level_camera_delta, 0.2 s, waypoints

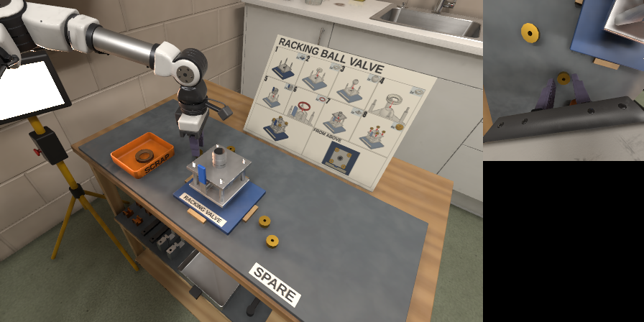R -100 459 537, 0 100 0, -14 0 -99, 32. Camera 504, 3 69 73, 100 -5 0

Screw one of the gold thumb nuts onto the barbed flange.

R500511500
